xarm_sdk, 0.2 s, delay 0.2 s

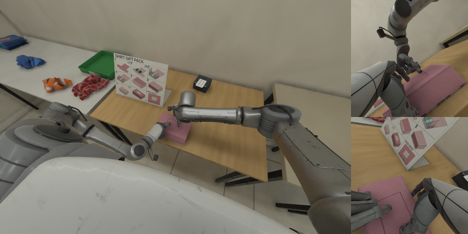R 501 168 62, -33 -5 -94, 80 53 -30, 53, tips 11 4 134, 15 100 135, 7 47 80, -11 44 72. L 415 198 53, 58 -16 -80, -79 13 -60, 47, tips 12 -7 132, 16 -93 134, 7 -47 80, -11 -43 71. Base. Head 21 56. Camera 121 28 706, 52 20 -83, 36 -93 0
right.set_servo_cartesian([501.3, 168.2, 61.9, -162.3, -7.7, 121.1])
right.set_gripper_position(437)
right.move_thumb(11.0, 4.2, 133.9)
right.move_index(15.4, 100.2, 135.4)
right.move_middle(7.1, 47.2, 80.2)
right.move_ring(-10.6, 43.8, 71.5)
left.set_servo_cartesian([415.1, 198.3, 53.2, -143.4, -2.9, -101.5])
left.set_gripper_position(382)
left.move_thumb(11.7, -7.4, 131.6)
left.move_index(16.1, -93.0, 133.8)
left.move_middle(6.9, -47.3, 79.8)
left.move_ring(-11.1, -43.4, 70.9)
base.move(0.0, 0.0, 0.0)
head.move(20.9, 56.1)

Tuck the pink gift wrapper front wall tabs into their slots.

right.set_servo_cartesian([500.6, 168.0, 61.1, -162.2, -7.7, 121.1])
right.set_gripper_position(412)
right.move_thumb(10.8, 4.3, 133.9)
right.move_index(16.4, 94.2, 135.4)
right.move_middle(7.1, 47.2, 80.3)
right.move_ring(-10.5, 43.8, 71.6)
left.set_servo_cartesian([423.3, 198.2, 48.2, -144.0, -3.2, -101.4])
left.set_gripper_position(364)
left.move_thumb(11.7, -9.4, 131.5)
left.move_index(16.0, -93.1, 134.7)
left.move_middle(6.9, -47.1, 79.2)
left.move_ring(-11.1, -43.3, 70.3)
